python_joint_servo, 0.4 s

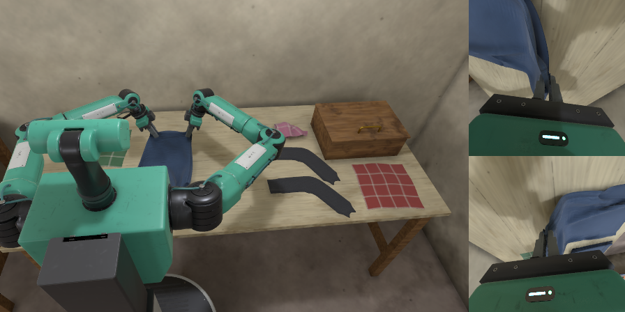R joints 75 43 -77 85 -82 80 -50, 654 -202 145, -6 38 -92, -100 0 7, 5. L joints 80 15 -85 73 -84 73 -33, 659 -55 149, -7 -39 -92, 100 1 -8, 9. Torso joints 632. Base. Camera -430 -254 1169, 67 -10 -74, -12 -99 3
right.servo_j([1.303, 0.742, -1.340, 1.478, -1.434, 1.393, -0.870])
right.gripper.move(0.005)
left.servo_j([1.402, 0.254, -1.479, 1.281, -1.470, 1.269, -0.571])
left.gripper.move(0.009)
torso.move(0.632)
base.move(0.000, 0.000, 0.000)

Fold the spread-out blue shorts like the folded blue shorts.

right.servo_j([1.326, 0.828, -1.318, 1.660, -1.435, 1.400, -0.768])
right.gripper.move(0.004)
left.servo_j([1.448, 0.316, -1.474, 1.475, -1.492, 1.274, -0.434])
left.gripper.move(0.005)
